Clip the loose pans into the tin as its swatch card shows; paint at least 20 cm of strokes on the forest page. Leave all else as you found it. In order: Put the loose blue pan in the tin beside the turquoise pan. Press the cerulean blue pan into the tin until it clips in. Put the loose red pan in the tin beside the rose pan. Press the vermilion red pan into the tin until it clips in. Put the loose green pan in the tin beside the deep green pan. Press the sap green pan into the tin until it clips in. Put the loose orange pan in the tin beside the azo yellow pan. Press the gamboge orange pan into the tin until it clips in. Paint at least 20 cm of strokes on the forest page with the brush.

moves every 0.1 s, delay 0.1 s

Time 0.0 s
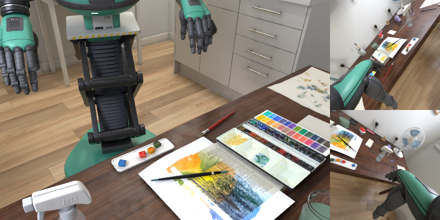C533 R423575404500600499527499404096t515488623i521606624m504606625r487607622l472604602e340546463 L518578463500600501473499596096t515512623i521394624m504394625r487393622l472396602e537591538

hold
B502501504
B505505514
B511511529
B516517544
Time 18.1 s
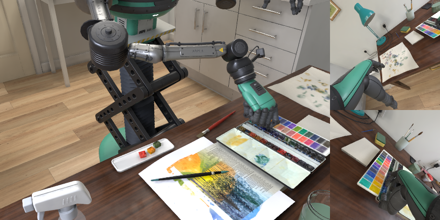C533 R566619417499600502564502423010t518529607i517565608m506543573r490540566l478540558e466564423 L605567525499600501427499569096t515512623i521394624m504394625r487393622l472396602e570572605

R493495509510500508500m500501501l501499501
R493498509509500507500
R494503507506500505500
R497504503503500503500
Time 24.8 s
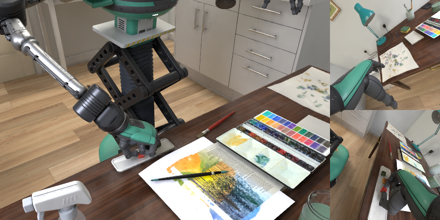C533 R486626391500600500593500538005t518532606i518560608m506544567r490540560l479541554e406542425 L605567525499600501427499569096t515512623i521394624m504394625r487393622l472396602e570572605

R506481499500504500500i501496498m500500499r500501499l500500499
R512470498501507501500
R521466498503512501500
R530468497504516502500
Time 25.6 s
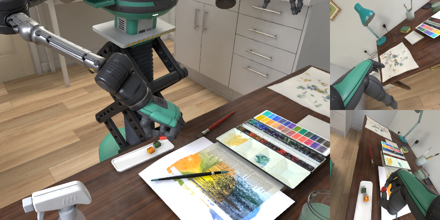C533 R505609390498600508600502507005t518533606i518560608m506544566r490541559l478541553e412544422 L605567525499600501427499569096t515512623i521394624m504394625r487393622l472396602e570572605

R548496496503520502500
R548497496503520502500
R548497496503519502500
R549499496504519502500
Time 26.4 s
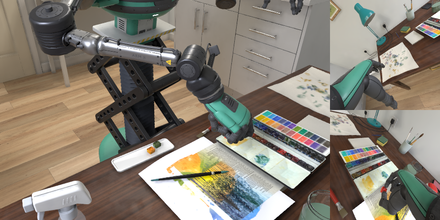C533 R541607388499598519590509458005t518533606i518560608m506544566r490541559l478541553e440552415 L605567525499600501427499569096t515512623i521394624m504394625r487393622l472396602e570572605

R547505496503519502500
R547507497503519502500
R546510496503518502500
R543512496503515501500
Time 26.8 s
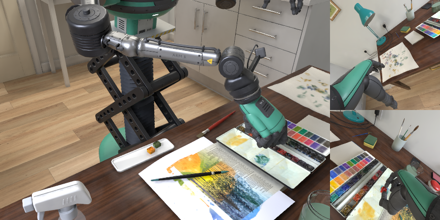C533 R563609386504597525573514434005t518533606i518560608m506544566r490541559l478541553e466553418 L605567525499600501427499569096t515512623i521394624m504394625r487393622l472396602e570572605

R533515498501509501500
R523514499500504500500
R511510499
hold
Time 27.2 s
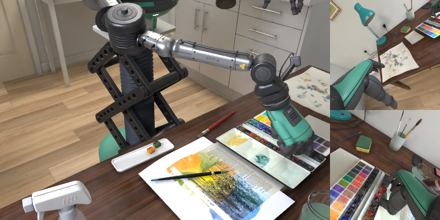C533 R576614385505596527566517426005t518533606i518560608m506544566r490541559l478541553e479554424 L605568525499600501427499569096t515512623i521394624m504394625r487393622l472396602e570572605

hold
hold
R500500500t500502500i500495498
hold
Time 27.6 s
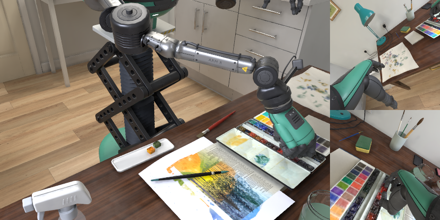C533 R576615385506596526565516426005t518533606i518560608m506544566r490541559l478541553e480554425 L605567525499600501427499569096t515512623i521394624m504394625r487393622l472396602e570572605

hold
hold
R501502499
R502505499
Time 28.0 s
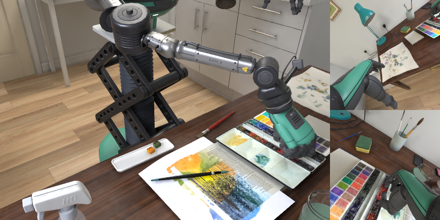C533 R576615385506596526565516426005t517531608i518559608m506544566r490541559l478541553e481554425 L605567525499600501427499569096t515512623i521394624m504394625r487393622l472396602e570572605

R502506500
R501505500
R500504499
R500504500500499500500
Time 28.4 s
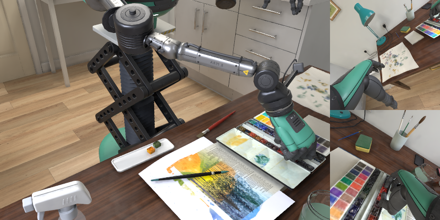C533 R577617385506596526565516426005t517531608i518559608m506544566r490541559l478541553e482555426 L605568525499600501427499569096t515512623i521394624m504394625r487393622l472396602e570572605

R499503500
R499502500
R499501499
R499501498
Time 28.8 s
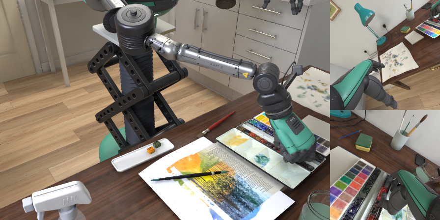C533 R577618385505596526566516427005t517531608i518559607m506544566r490541559l478541553e482555427 L605567525499600501427499569096t515512623i521394624m504394625r487393622l472396602e570572605

R499501498498501501500
R499501499496501501500
R500500501491501502500
R500500502486501503500t500504497i500498499
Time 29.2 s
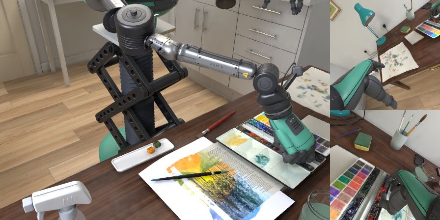C533 R577619384505597524565515426005t518531608i518558607m506544566r490541559l478541553e482555426 L605567525499600501427499569096t515512623i521394624m504394625r487393622l472396602e570572605

R500501503483501503500
R501501503484500502500e496496496
R501500501490500501500
R500500500
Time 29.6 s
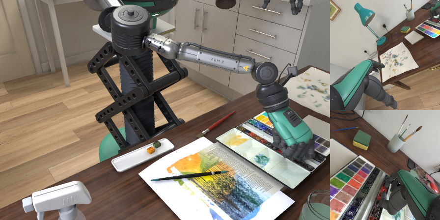C533 R577619384501600501564500423005t518532607i518560608m506544566r490541559l478541553e480554424 L605567525499600501427499569096t515512623i521394624m504394625r487393622l472396602e570572605

hold
hold
hold
R500500500
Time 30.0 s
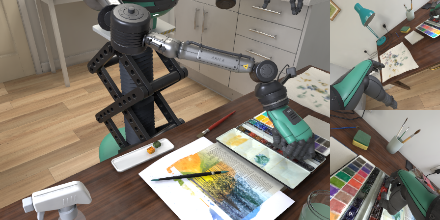C533 R577619384501600500564499423005t518532607i518560608m506544566r490541559l478541553e479554424 L605567525499600501427499569096t515512623i521394624m504394625r487393622l472396602e570572605

Rt500502499i500498499
Rt500499500i500499500
R500500500500500501500i500501500
Rt500498500i500502500
Rt500497500i500503500
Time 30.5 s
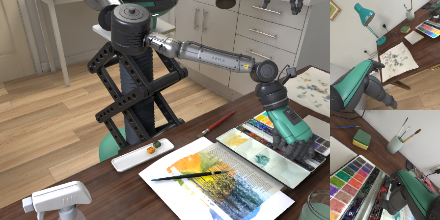C533 R577619384500600500564500423007t518531607i518561608m506544566r490541559l478541553e480554425 L605567525499600501427499569096t515512623i521394624m504394625r487393622l472396602e570572605

Ri499504500m500500503r500500502l500500502
Rm500499505r500500503l500500503
Rt500500499m500500506r500500504l500500503
Ri500501500m500500505
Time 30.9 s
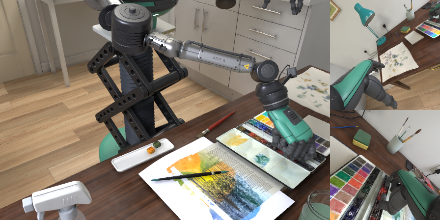C533 R577619384500600500564500423011t518528607i518564608m506543571r490541562l478541556e480554425 L605567525499600501427499569096t515512623i521394624m504394625r487393622l472396602e570572605

Rr500500502l500500502
R498498501502500501500r500500502
R497494503506500505500
R495493506509500508500
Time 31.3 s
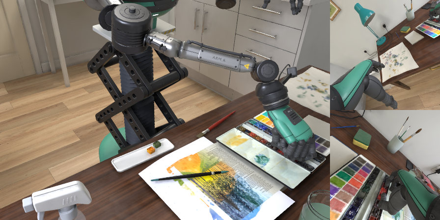C533 R576619384499600502564502423011t518529606i518565608m506543574r490541564l478541558e480554425 L605567525499600501427499569096t515512623i521394624m504394625r487393622l472396602e570572605

R493495510511500509500r500499501l501499501
R493500510509500507500
R495503507506500505500r500499501
R497505504l500499501
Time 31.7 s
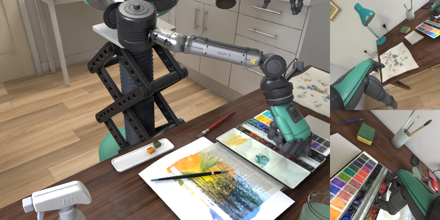C533 R573618388488598515563519425011t518529606i518565608m506543574r490540566l479540559e484552426 L605567525499600501427499569096t515512623i521394624m504394625r487393622l472396602e570572605

R498505502
R499503500
R500502500
R500502500
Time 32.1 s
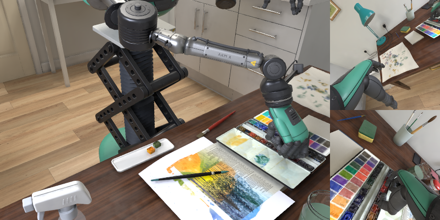C533 R573619389487598516563520425011t518529606i518565608m506543574r490540566l478539560e484553426 L605567525499600501427499569096t515512623i521394624m504394625r487393622l472396602e570572605

hold
hold
hold
R499501500
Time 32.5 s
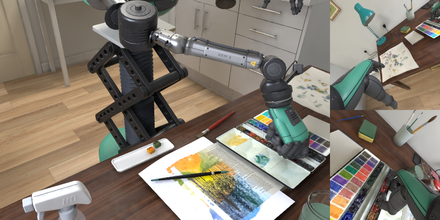C533 R573619389487598516563520425011t518529606i518565607m506543574r490540566l478539560e484553427 L605567525499600501427499569096t515512623i521394624m504394625r487393622l472396602e570572605

R499502500
hold
hold
hold
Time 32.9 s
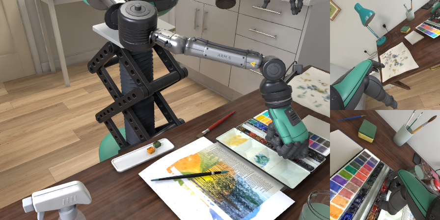C533 R573620389487598516563520425011t518529606i518565607m506543574r490540566l478539560e484553427 L605567525499600501427499569096t515512623i521394624m504394625r487393622l472396602e570572605

R496491501500494500500t500499500i499502501
R492481502500488499500t500498500i499504501
R487474502500483497500i499503500
R481476503501482497500i500501500
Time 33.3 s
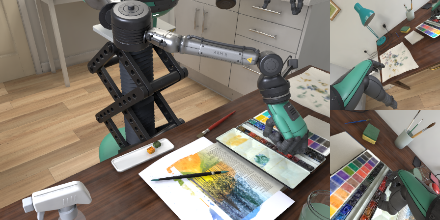C533 R570614389487598513573519434014t518527606i517568608m506544574r490540566l478539560e477552422 L605568525499600501427499569096t515512623i521394624m504394625r487393622l472396602e570572605

R473482505501481497500i500499500
R468489506501480497500
R464494506500480497500
R463495506500480498500e457496491
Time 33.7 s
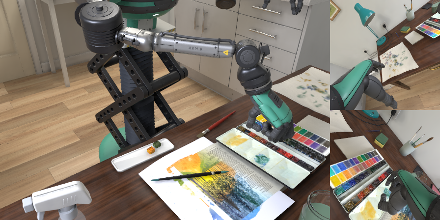C533 R558608391488599509589515456014t518527606i517567608m506544574r490540566l478539560e460551416 L605567525499600501427499569096t515512623i521394624m504394625r487393622l472396602e570572605

R463496506501480498500
R463497506501480497500
R463498506501480497500
R463500507501480497500
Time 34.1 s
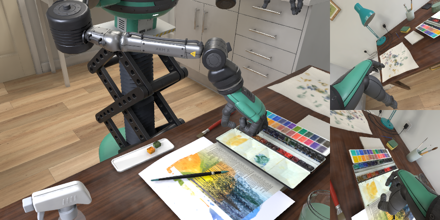C533 R545607393489599506597512479014t518527606i517567608m506544574r490540566l478539560e447550415 L605567525499600501427499569096t515512623i521394624m504394625r487393622l472396602e570572605

R463501506501480497500
R463503506500481498500
R463504506500481498500
R463506506501480498500
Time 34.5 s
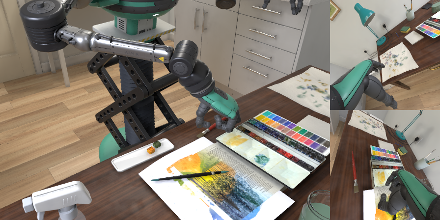C533 R530608396492600503599508507014t518527606i517567608m506544574r490540566l478539560e433549416 L605567525499600501427499569096t515512623i521394624m504394625r487393622l472396602e570572605

R463507505501480497500
R463508506501480497500
R464508506500480497500
R464509506500480498500
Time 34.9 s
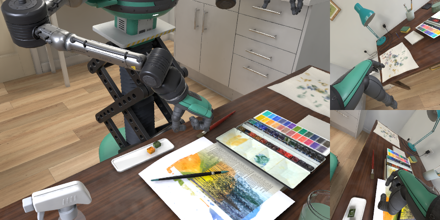C533 R515611398495600501594504534014t518527606i517567608m506544574r490540566l478539560e422548418 L605567525499600501427499569096t515512623i521394624m504394625r487393622l472396602e570572605

R464509506500481498500
R465509506501481497500
R470508504501484498500
R477506503500488499500
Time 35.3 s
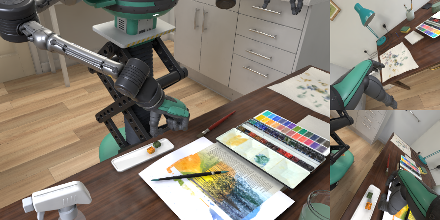C533 R501614400499600500582501558014t518527606i517567608m506544574r490540566l478539560e414546421 L605567525499600501427499569096t515512623i521394624m504394625r487393622l472396602e570572605

R488503502500493499500
hold
hold
hold
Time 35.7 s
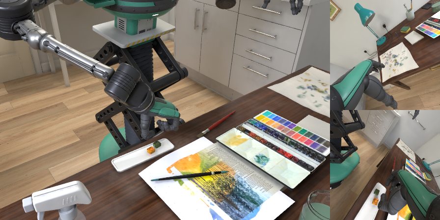C533 R497616401500600500576500565014t518527606i517567608m506544574r490540566l478539560e412545422 L605567525499600501427499569096t515512623i521394624m504394625r487393622l472396602e570572605

hold
R498509501
R497517502500499501500
R497521503
R498518502500499500500
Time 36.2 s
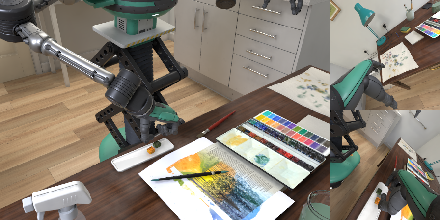C533 R496621402499600500576500565014t518527606i517567608m506544574r490540566l478539560e413546422 L605567525499600501427499569096t515512623i521394624m504394625r487393622l472396602e570572605

R498514502e502501499
R500511501
R500506500
R500504500
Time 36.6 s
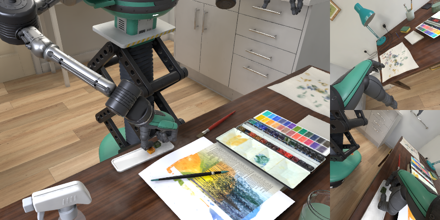C533 R496626402500600500576500565014t518527606i517567608m506544574r490540566l478539560e414547422 L605567525499600501427499569096t515512623i521394624m504394625r487393622l472396602e570572605

hold
hold
Rt500502501i501497500
Rt500504501i501495500
Ri501495500
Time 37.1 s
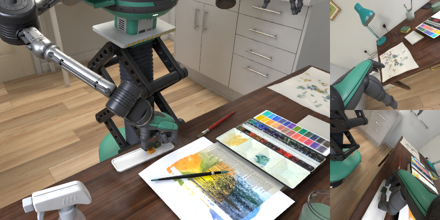C533 R496626402500600500576500565011t518528606i518564608m506544574r490540566l478539560e413547422 L605567525499600501427499569096t515512623i521394624m504394625r487393622l472396602e570572605

Rt500504501i500495500
Ri500495500
Rt500502501i500495500
Rt500502501i501495500
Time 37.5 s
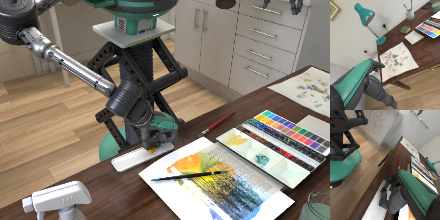C533 R496626402500600500576500565004t518533606i518559608m507544574r490540566l478539560e414547422 L605567525499600501427499569096t515512623i521394624m504394625r487393622l472396602e570572605

Rt500502500i500499499
Rt500503500
Rt500503501
hold
Rt500503501
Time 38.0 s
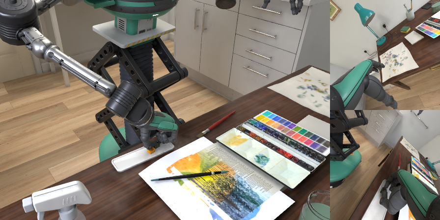C533 R496626402500600500576500565000t518537606i518558608m507544574r490540566l478539560e414547422 L605567525499600501427499569096t515512623i521394624m504394625r487393622l472396602e570572605

hold
Rt500502501
hold
Rt500502501
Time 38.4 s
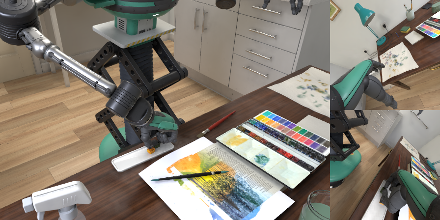C533 R496626402500600500576500565000t518539606i518558608m507544574r490540566l478539560e414547422 L605567525499600501427499569096t515512623i521394624m504394625r487393622l472396602e570572605

Rt500502501
Rt500503501
Rt500499500i500498499
Rt500499499i500497498m500500497r500500497l501501498
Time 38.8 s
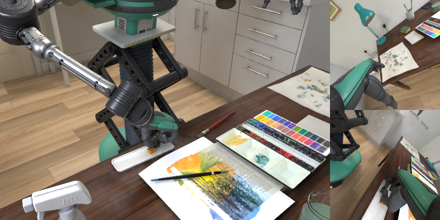C533 R496626402500600500576500565000t518543606i518558608m507544574r490540566l478539560e414547422 L605567525499600501427499569096t515512623i521394624m504394625r487393622l472396602e570572605

hold
Rt500501500i500497499m500500497r500500497l501500497
Rm500500497r500500497l500500498
Rm500500497r500500497l500500498
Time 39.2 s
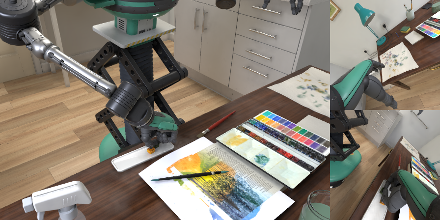C533 R496626402500600500576500566000t518542604i519556606m507544571r490540563l479539557e414547422 L605567525499600501427499569096t515512623i521394624m504394625r487393622l472396602e570572605

Ri500499500m500500497l500501498
hold
R500500500t500496501i500502500m500500501r500501500l501500500
R500499500t500490503i499507501r500500503l500500502
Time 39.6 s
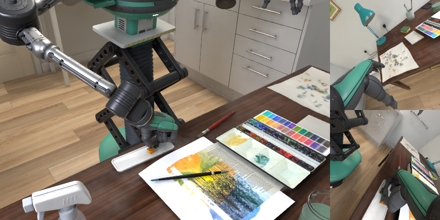C533 R496626402500600500576500566000t518543605i519556607m507544567r490540560l479540555e414547422 L605567525499600501427499569096t515512623i521394624m504394625r487393622l472396602e570572605

Rt500485502i499511501m500500502r500500504l500500503
Rt500488501m500500502r500500504
Rt499489501i499505500m499500505r500500502l500500502
Rt499492501r500500502
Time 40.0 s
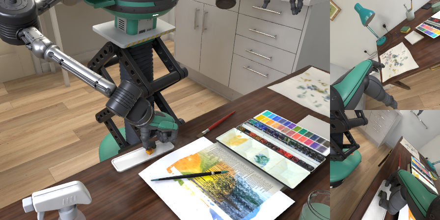C533 R496626402500600500576500566009t518530606i518565608m507544570r490540564l479540557e414547422 L605567525499600501427499569096t515512623i521394624m504394625r487393622l472396602e570572605

Rm500500503
R500499500l500499501
R501488499
R502477498t500500501
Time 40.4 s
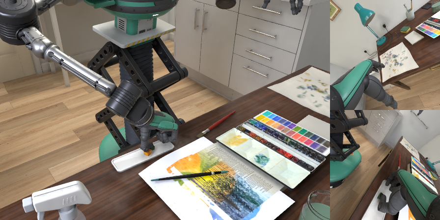C533 R496625402500600500576500566018t517523607i517567608m506543574r490540566l478539559e413547422 L605567525499600501427499569096t515512623i521394624m504394625r487393622l472396602e570572605

R502474497t500503500l501500500
R502479497t500504499
R502488498
R501495499
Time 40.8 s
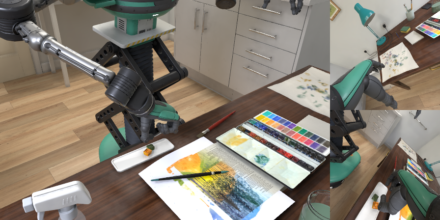C533 R497616401500600500576500565015t517526606i517567608m506543574r490540566l479539559e412545422 L605567525499600501427499569096t515512623i521394624m504394625r487393622l472396602e570572605

hold
hold
hold
R493508499500505500500
R487516498500509500500
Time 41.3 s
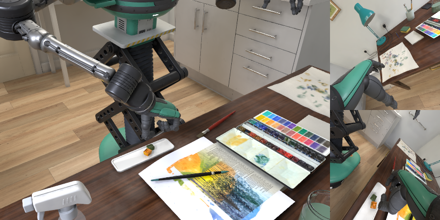C533 R497616401500600500576500565014t517526606i517567608m506543574r490540566l479539559e412544422 L605567525499600501427499569096t515512623i521394624m504394625r487393622l472396602e570572605

R485520498500511500500
R487518499499509500500
R492516499499506500500
R496514499
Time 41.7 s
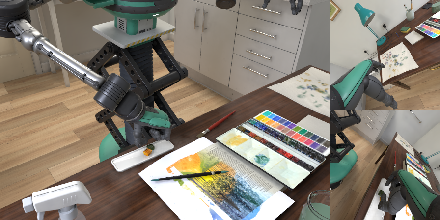C533 R491624400500600500584500554014t517526606i517567608m506543574r490540566l479539559e408543424 L605567525499600501427499569096t515512623i521394624m504394625r487393622l472396602e570572605

R500509500
hold
R501500499
R502500498
